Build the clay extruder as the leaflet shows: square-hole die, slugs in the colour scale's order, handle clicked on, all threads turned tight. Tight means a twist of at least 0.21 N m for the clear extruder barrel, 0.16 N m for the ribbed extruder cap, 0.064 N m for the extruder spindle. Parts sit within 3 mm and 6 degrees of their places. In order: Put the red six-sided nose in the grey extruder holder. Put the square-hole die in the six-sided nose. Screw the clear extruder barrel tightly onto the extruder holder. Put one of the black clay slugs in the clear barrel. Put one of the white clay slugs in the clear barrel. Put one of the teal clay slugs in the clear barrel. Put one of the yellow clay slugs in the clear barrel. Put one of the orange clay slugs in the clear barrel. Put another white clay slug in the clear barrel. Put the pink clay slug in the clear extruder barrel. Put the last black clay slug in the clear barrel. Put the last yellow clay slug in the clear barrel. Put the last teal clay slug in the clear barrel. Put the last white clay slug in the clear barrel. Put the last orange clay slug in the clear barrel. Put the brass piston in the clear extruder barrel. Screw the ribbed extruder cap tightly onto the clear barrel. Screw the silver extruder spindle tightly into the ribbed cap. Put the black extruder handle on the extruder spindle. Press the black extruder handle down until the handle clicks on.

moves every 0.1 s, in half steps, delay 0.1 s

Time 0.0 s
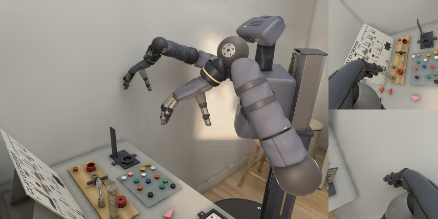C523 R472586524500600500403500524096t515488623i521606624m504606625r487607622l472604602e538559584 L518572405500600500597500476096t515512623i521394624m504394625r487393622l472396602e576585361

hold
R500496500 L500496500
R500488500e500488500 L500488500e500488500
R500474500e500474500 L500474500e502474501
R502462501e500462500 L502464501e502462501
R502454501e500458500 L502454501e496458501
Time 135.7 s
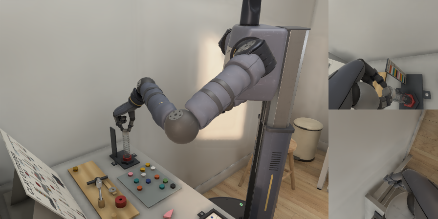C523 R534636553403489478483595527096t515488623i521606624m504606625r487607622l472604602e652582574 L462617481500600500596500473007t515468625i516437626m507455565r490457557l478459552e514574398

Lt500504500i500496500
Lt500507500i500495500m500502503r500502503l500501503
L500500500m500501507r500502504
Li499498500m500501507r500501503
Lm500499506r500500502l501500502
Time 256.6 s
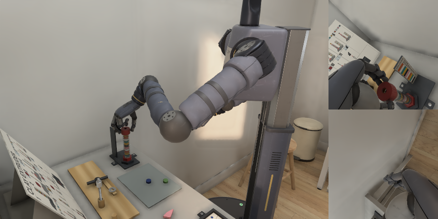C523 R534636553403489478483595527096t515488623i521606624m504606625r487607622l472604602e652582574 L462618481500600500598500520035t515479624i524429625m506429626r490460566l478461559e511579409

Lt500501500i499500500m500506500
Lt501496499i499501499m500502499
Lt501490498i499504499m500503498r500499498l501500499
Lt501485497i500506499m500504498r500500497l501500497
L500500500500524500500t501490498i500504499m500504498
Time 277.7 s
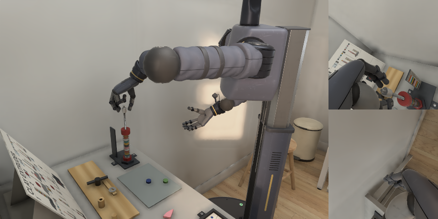C523 R534636553403489478483595527096t515488623i521606624m504606625r487607622l472604602e652582574 L462594481500600500600500508028t515475624i524432626m506431625r490459561l479461555e501533404

L500500500
Lt500495500i500505500m500504500r500501504l500500503
Lr500501502
Lt500495500i500506500m500504500
Lt500496500i500506500m500504500
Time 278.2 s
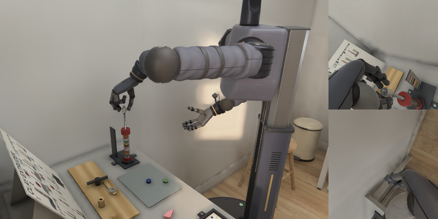C523 R534636553403489478483595527096t515488623i521606624m504606625r487607622l472604602e652582574 L462594481500600500600500508021t515471624i524436626m506434625r490460566l478461559e501533404

Lt500496500i500506500m500504500
Lt500496500i500506500m500504500
Lt500498500i500506500m500504500
Lt500501499i500501499m500504500
Lm500504500
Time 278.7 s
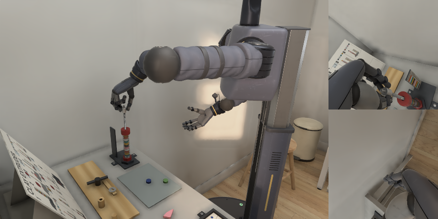C523 R534636553403489478483595527096t515488623i521606624m504606625r487607622l472604602e652582574 L462594481500600500600500508013t515469625i524442626m506440625r490460566l478461559e501533404

Lm500505500
Lt500496500i499503500m500500499
Lt501489498i499506499m500502498r500500498l501500499
Lt501485496i499508498m500503497r500500497l501500497
Lt501489497i499506498m500504498
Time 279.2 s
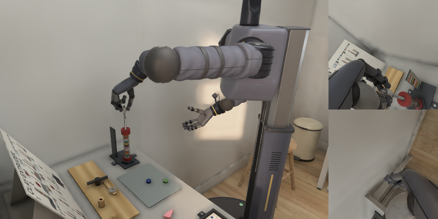C523 R534636553403489478483595527096t515488623i521606624m504606625r487607622l472604602e652582574 L462594481500600500600500508011t515468624i524443626m506442625r490460565l479461559e501533404

Lr500500497
Li498507498r500500497l501500498
Ll501499498
Lr500500497l500499498
Lm500504499l500500498
Lr500499497l500500498
L500502500501500498500
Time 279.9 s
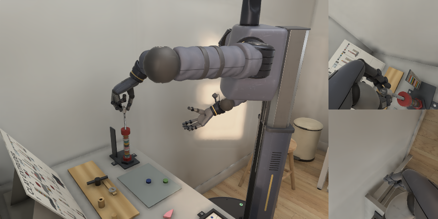C523 R534636553403489478483595527096t515488623i521606624m504606625r487607622l472604602e652582574 L462594481500600500600500508010t515468624i524443626m506442625r490460559l479460554e501533404

L500504500501506498500e503496493
L502504501501540498500r499499498l500499498e518496467
L502504501500578500500t501489497i499507497
L501504498500596500500t501487496i499508497m500505498r499499499
L502504496500598500500t501486496r500498499l500499499e536488449
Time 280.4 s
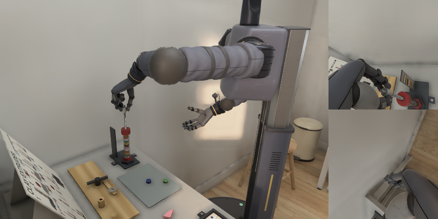C523 R534636554403489478483595527096t515488623i521606624m504606625r487607622l472604602e652582574 L462594481501600500596499471010t515468624i524444626m506442625r490459556l478459551e504533398

Re499502502 L501504498502590501500
L499504502502578501500e516490481
L499502502502572501500
L500504500500572500500
L499504497501572498500e491518509
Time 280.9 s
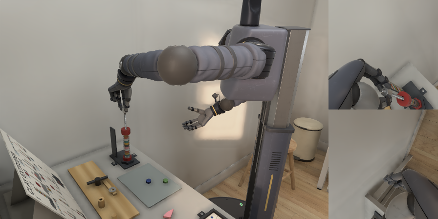C523 R534636554403489478483595527096t515488623i521606624m504606625r487607622l472604602e652582574 L462594481500600500549500413010t515468624i524444626m507442625r490457556l478458550e510531390

L501504498501576498500
L500504500500584500500
L500504500500590500500
L500504500501596498500e461522561
L503504499501600498500
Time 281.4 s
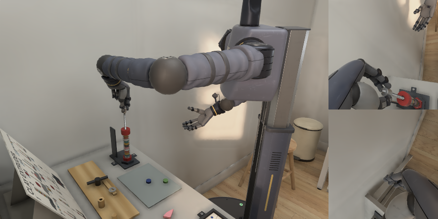C523 R534636553403489478483595527096t515488623i521606624m504606625r487607622l472604602e652582574 L462594481500600500476500403010t515468624i524444626m507442625r490457556l478458550e505538397

L503504499500602500500
L500504500498602499500e461504594
L500504500498600499500
L500504500498588499500
L501504498498552499500
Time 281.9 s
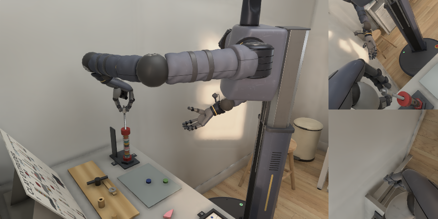C523 R534636554403489478483595527096t515488623i521606624m504606625r487607622l472604602e652582574 L462594481500600501408500460010t515468624i524444626m507442625r490457556l478458550e495540419

Lt502486496i498509497m499505498
hold
hold
hold
Lt501491498i498505498m500503499
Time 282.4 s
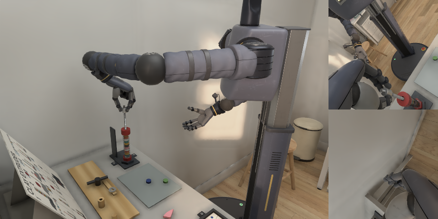C523 R534636553403489478483595527096t515488623i521606624m504606625r487607622l472604602e652582574 L462594481500600501403500474009t515468624i525445626m506442625r490457556l478458550e493541425

L500504500500502500500t500498500i500501500m500501500
Lt500501500i500499500m500499500
L500504500498492499500t500502500i500497500m500497500
L500504500498456499500t500503500i500496500m500496500e508496464
L500502500500418500500t500505500i500493500m500494500r500501501l500500501
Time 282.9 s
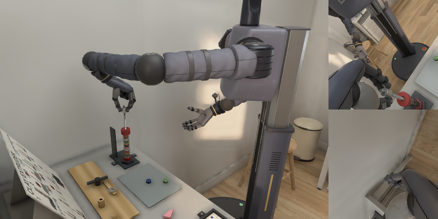C523 R534636553403489478483595527096t515488623i521606624m504606625r487607622l472604602e652582574 L462594481501600500405501469014t515470625i525443626m506440625r490457556l478458550e493541425

L501498498500398500500t500507500i500489500m500492500r500502504l500502504
L501498498500394500500t500504500i499491500l501503504e540498404
L500498500500394500500t500501500r500502506l500501504
L499498502502396501500r500500504l500500502e544480417
L501498503502402501500r500500503l500500502
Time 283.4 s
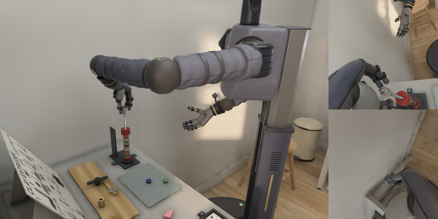C523 R534636553403489478483595527096t515488623i521606624m504606625r487607622l472604602e652581573 L462595481501600499468499405029t515476625i524431626m506432625r490459561l478460555e501540403

L501498503502408501500r500500502e534456452
L499498502502418501500r500500502l500500502
L499498502502428501500r500500502l500500502
L499498502500432500500r500500502e509456495
L500500500501434498500l501500502e503450508
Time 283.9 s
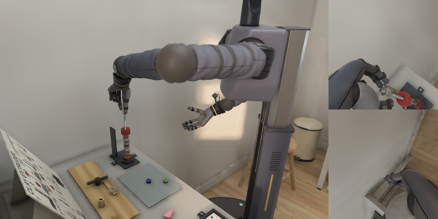C523 R534636553403489478483595527096t515488623i521606624m504606625r487607622l472604602e652582574 L462595481500600500544500410029t515475625i524431626m506432625r490459565l478460558e509530391

L500500500501436498500
L500500500500436500500
L499498502500432500500
L497500501500422500500l500501500
L497500501500410500500e467496551
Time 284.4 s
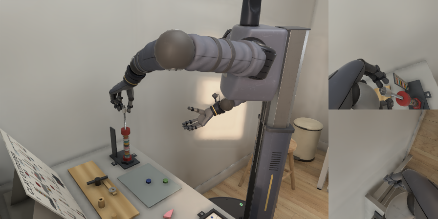C523 R534636553403489478483595527096t515488623i521606624m504606625r487607622l472604602e652582574 L462594481501600500588499452029t515475625i524431626m506432625r490459566l479460559e508523394

L497500501500400500500
L497500501498396499500e456492586
L498500499498396499500
L500498500498400499500
L502502501498432499500
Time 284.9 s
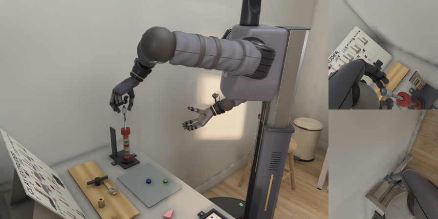C523 R534636554403489478483595527096t515488623i521606624m504606625r487607622l472604602e652582574 L461594481500600501591500541029t515475625i524431626m506432625r490459566l479461559e499522412

hold
L501500498
hold
Lt500496500i500505500m500503501
Lt500494500i500506500m500504501
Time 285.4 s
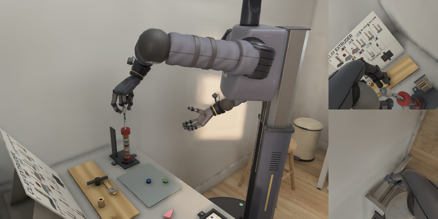C523 R534636553403489478483595527096t515488623i521606624m504606625r487607622l472604602e652582574 L462594481500600500581500558029t515475625i524431626m506432625r490459566l479461559e496524419

Li500507500m500505500
Lt500495500i500507500m500506500
Lt500495500i500507500m500506500
Lt500495500i500507500m500506500
Lt500499499i500507499m501506499
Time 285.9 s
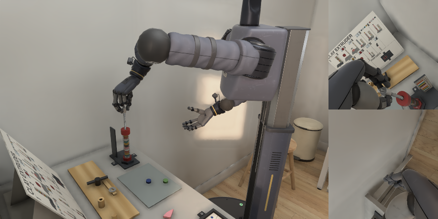C523 R534636553403489478483595527096t515488623i521606624m504606625r487607622l472604602e652582574 L462594481500600500581500558013t515468625i524441626m506439626r490459566l479461559e496524419

Lt500496499i499503499m500502499
Lt501489497i499504498m500503498r500500499l500499499
Lt502482495i498505498m499505497r500500497l501500497
L500500500500504500500i499507497l501499497
L500500500500538500500t502484495i498508497m500508497r500500497e511488472
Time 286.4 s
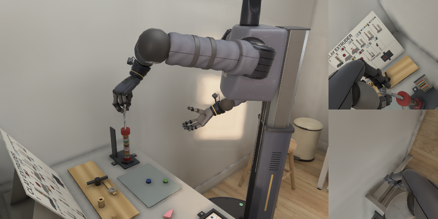C523 R534636553403489478483595527096t515488623i521606624m504606625r487607622l472604602e652582574 L462594481500600500581500558010t515467625i524443626m506441626r490459564l479461558e496524419

L500500500500578500500r500500497l501499498
L501500498502600501500t501485495l500500498
L504500497502604501500r500500497l500500498e542502414
L503500499500604500500
L502500501500602500500r500499497l500499498e540500435
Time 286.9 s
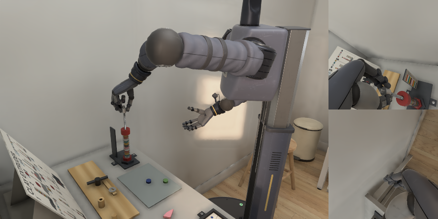C523 R534636553403489478483595527096t515488623i521606624m504606625r487607622l472604602e652582574 L462595481501600500599499486009t516466625i524443626m506441626r490460560l479460554e502523404

L500500500502588501500e532488458
L500500500503574499500
L500500500503566499500r499499498l500499498
L500500500502562501500
L498500499499562502500
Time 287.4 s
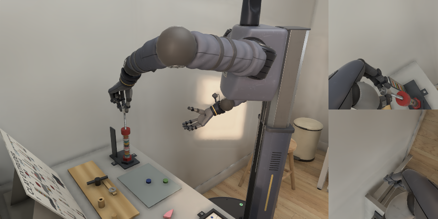C523 R534636553403489478483595527096t515488623i521606624m504606625r487607622l472604602e652582574 L462595481501600500563500423009t516466625i524443626m506441626r490458557l478459552e509521393

L500500500500562500500e494550495
L502500501500564500500
L501500498502572501500
L501500498502582501500
L500500500500590500500
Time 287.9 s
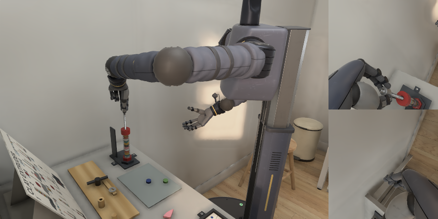C523 R534636553403489478483595527096t515488623i521606624m504606625r487607622l472604602e652581574 L462595481500600500507500400009t516466625i524443626m506441626r490458556l478458551e508532393

L502500501500598500500e458526564
L502500501500604500500
L500500500499606502500e456506592
L500502500499606502500
L501500498499604502500
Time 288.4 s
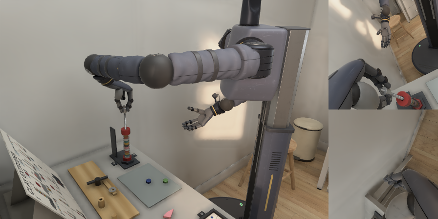C523 R534636553403489478483595527096t515488623i521606624m504606625r487607622l472604602e652582574 L462595481500600501424501435009t516466625i524443626m506441626r490458556l478458551e497539411

L501500498498578499500e481496571
L498500499497536501500t499485495r500499499
hold
hold
L501500498
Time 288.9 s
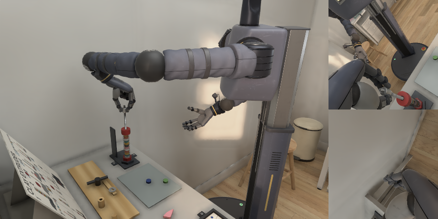C523 R534636553403489478483595527096t515488623i521606624m504606625r487607622l472604602e652582574 L462595481500600501403501474009t515466624i524443626m506441626r490457556l478458551e493539425

hold
Lt500489497i499505499m500506498
L500500500500502500500t500497499i500502499m500502499
Lt500501500i500499500m500499500
Lt500502500i500498500m500498500
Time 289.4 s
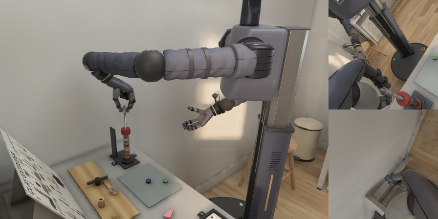C523 R534636553403489478483595527096t515488623i521606624m504606625r487607622l472604602e652582574 L462595481500600501403500475011t515467625i524443626m507441626r490457556l478458551e493539425

L500500500498490499500t500503500i500496500m500496500
L500500500498452499500t500504500i500495500m500495500r500500501
L500500500500414500500t500508499i500490499m500492499r500501502l500501501e523500420
L501500498502398501500t500506500i500492500r500502506l501502505
L501498498502394501500t500503500r500501504l500502504e538492403
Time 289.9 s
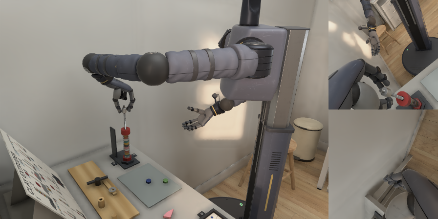C523 R534636554403489478483595527096t515488623i521606624m504606625r487607622l472604602e652582574 L462595481500600500422500437025t515474624i524435625m506433625r490458557l478459551e495539417

L500498500500394500500i500498500m500499500r500501507
L501498503500396500500l500501505e545476422
L501500503502402501500r500501505
L499498502502410501500r500500502e532454458
L499498502502420501500r500500501e522442477
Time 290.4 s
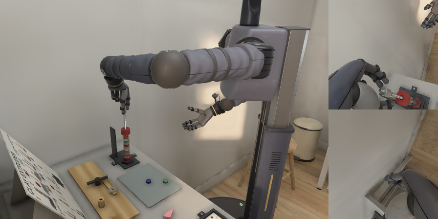C523 R534636553403489478483595527096t515488623i521606624m504606625r487607622l472604602e652582574 L462595481500600499505499400029t515475625i524431625m506431625r490460565l478461559e506534396

L499498502502430501500
L502500501502438501500
L502500501501438498500e506472501
L500500500501436498500e499506502
L497500501500432500500
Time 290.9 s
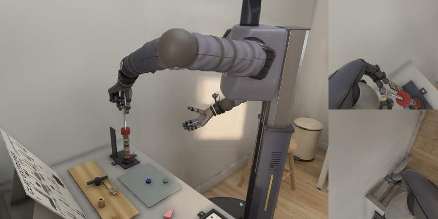C523 R534636553403489478483595527096t515488623i521606624m504606625r487607622l472604602e652582574 L462595481501600500563499422029t515475625i524431625m506431625r490460566l478461559e510522393

L496500500500428500500
L497500501500418500500
L499500502500408500500
L499498502500400500500
L498500499498396499500e456498583
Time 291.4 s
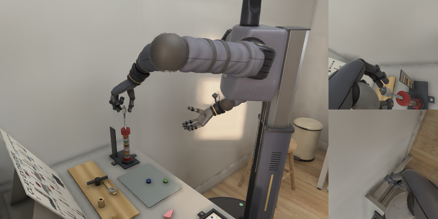C523 R534636553403489478483595527096t515488623i521606624m504606625r487607622l472604602e652582574 L462595481501600501599500486029t515475625i524431625m506431625r490460566l478461559e505525399

L498500499498396499500
L500500500498402499500
L500502500498438499500
L500502500498476499500
hold
